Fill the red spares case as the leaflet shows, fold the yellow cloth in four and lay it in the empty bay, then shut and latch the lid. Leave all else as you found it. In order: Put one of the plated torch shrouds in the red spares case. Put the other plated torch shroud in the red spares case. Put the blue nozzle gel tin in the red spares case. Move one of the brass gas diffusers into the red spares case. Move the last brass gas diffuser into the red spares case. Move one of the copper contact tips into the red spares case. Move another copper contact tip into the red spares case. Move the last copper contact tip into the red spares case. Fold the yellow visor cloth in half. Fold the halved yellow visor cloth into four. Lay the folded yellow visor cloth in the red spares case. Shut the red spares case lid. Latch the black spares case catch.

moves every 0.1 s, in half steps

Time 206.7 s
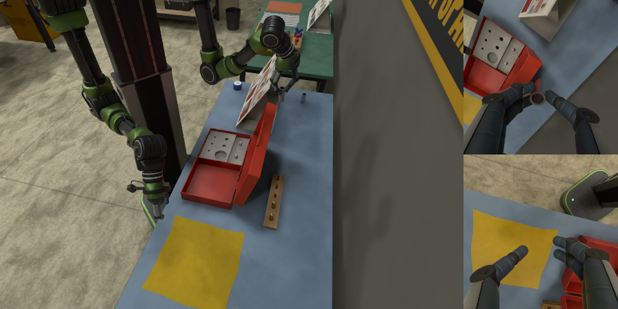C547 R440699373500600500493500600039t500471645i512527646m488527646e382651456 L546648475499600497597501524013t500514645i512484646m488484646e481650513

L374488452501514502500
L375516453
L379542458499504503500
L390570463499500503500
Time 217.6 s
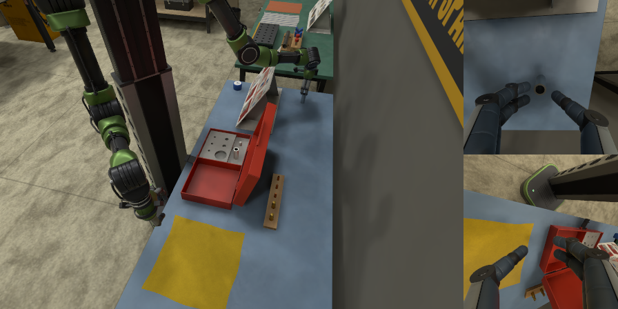C547 R440696373512587548490453588039t500471645i512527646m488527646e391648437 L602717572499600497538504593032t500525646i512476647m488476646e514639535

L496542500
L497534499
hold
hold
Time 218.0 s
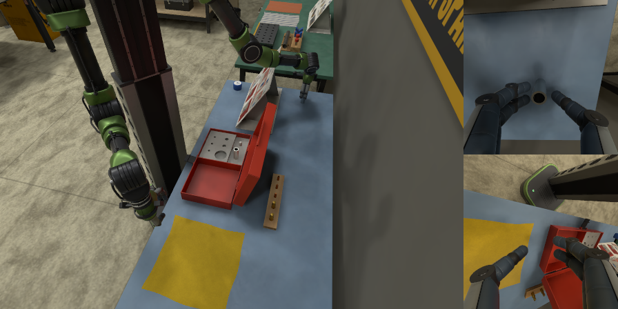C547 R440696373512587548490453588039t500471645i512527646m488527646e391648437 L602723572498600497538503593032t500525646i512476647m488476646e517637535

hold
Lt500495500i500505500m500505500
hold
Lt500495500i500505500
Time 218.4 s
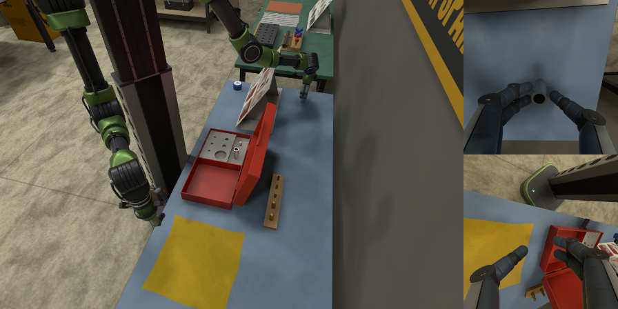C547 R440696373512587548490453588039t500471645i512527646m488527646e391648437 L602723571498600497538503593024t500521646i512480647m488480646e517637535

Lt500495500i500505500m500505500
Lt500495500i500505500m500505500
Lt500495500i500505500
Lt500495500i500505500m500505500
Lt500499500i500501500m500501500
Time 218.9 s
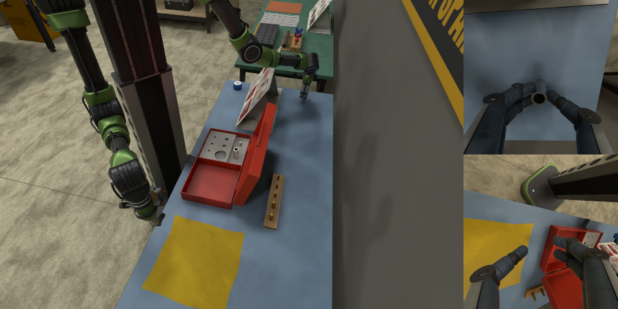C547 R440696373512587548490453588039t500471645i512527646m488527646e391648437 L602723571498600497538503593015t500517646i512484647m488484647e517637535

Lt500494497i500504498m500504498
Lt500489495i500508496m500508496
Lt500487494i500510496m500510496
hold
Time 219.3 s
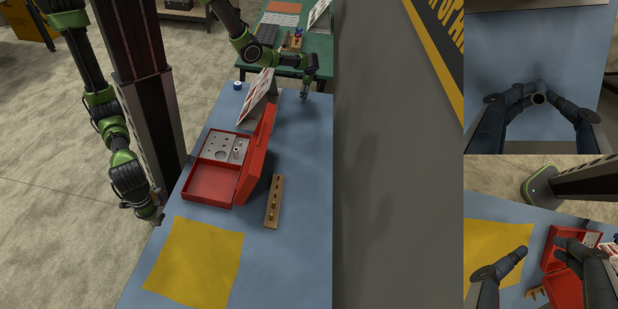C547 R440696373512587548490453588039t500471645i512527646m488527646e391648437 L602723571498600497538503593013t500515645i512485646m488485646e517637535

L497488499
L497472499500502500500
L491448489503506501500t500489496
L484426472504512500500
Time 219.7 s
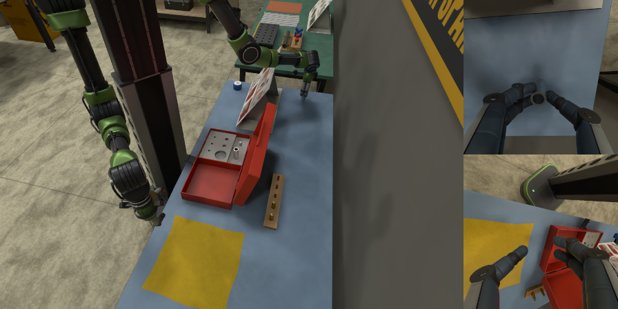C547 R440696373512587548490453588039t500471645i512527646m488527646e391648437 L601718571498600498539503592013t500515645i512485646m488485646e515639535

L470410450504518500500
L458406429504522500500
L449406414504524500500
L444410405503524501500
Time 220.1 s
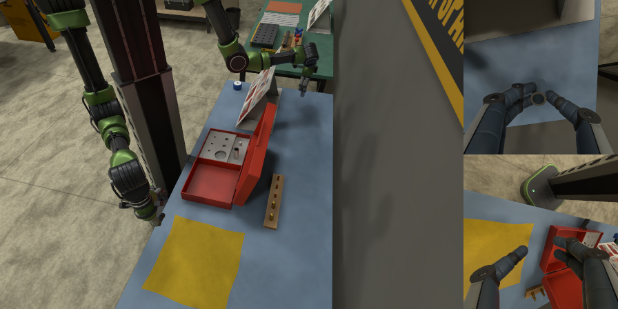C547 R440696373512587548490453588039t500471645i512527646m488527646e391648437 L595703559499600501551500586013t500515645i512485646m488485646e503645529

L443414399502524499500
L442418397502524499500
L439420397502526499500
L439422397503526501500
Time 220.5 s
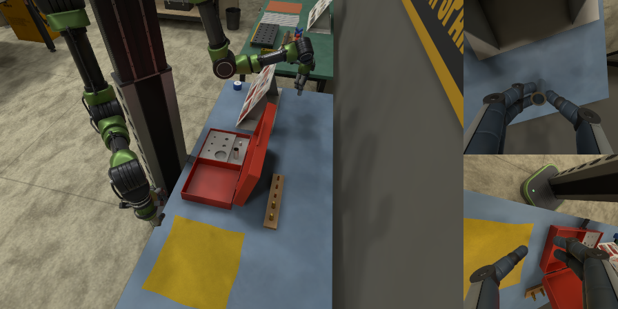C547 R440696373512587548490453588039t500471645i512527646m488527646e391648437 L585689542500600503562498578013t500515645i512485646m488485646e490649524

L439422397502526499500
L439422397500526500500
L439422397499526498500
L439424397498524497500
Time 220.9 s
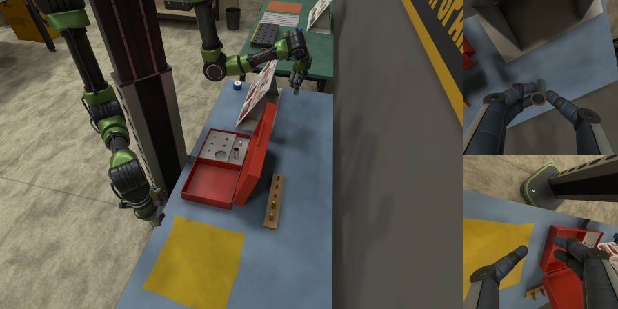C547 R440696373512587548490453588039t500471645i512527646m488527646e391648437 L575676524502600504573496568013t500515645i512485646m488485646e482651521

L434424397501522495500
L432422401509522495500
L424422403517520497500
L420424408524520497500
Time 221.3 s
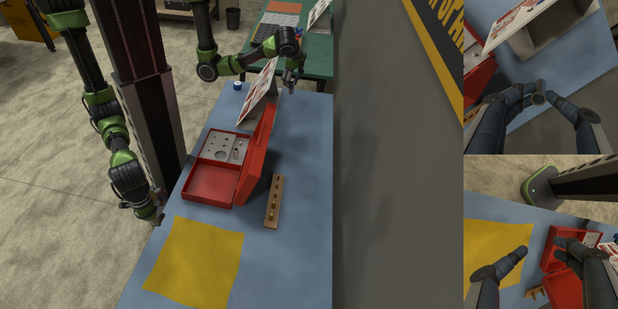C547 R440696373512587548490453588039t500471645i512527646m488527646e391648437 L564663508506599510581490558013t500515645i512485646m488485646e476651520

L410436414527518498500
L399452423528516500500
L389480438523512500500
L382512458517508501500
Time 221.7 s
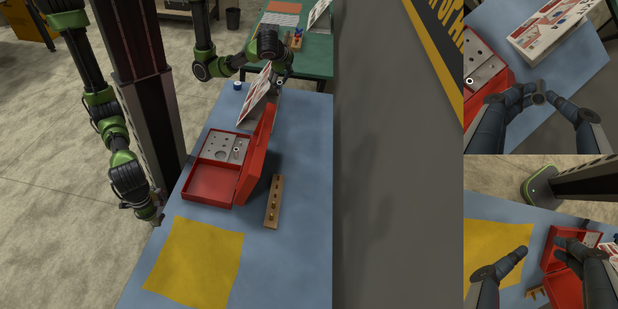C547 R440696373512587548490453588039t500471645i512527646m488527646e391648437 L547656495509597524586480548013t500515645i512485646m488485646e472651520

L384546481505502501500i500511496
L390574498497496502500
L398594505488490503500
L408606506483484503500
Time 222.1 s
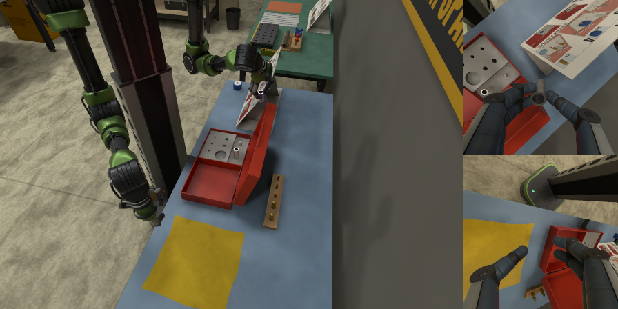C547 R439696373512587548490453588039t500471645i512527646m488527646e391648438 L529668494508597523585482550013t500515645i512485646m488485646e461650533

L417614498479478503500
L427618490479472503500
L436618478477468504500
L445616465475464505500
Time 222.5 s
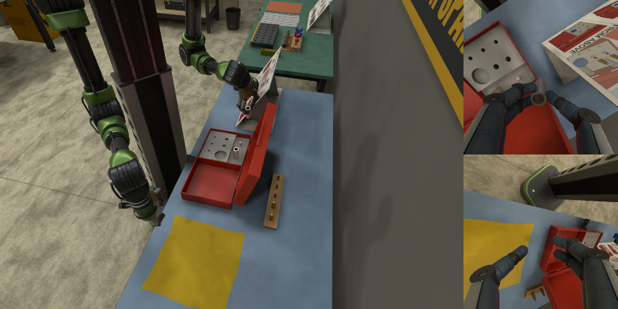C547 R440696373512587548490453588039t500471645i512527646m488527646e391648437 L516688491503599511576490565013t500515645i512485646m488485646e455647545

L453606456475460505500
L463596450478460506500
L474576453482464506500
L484556461487472505500
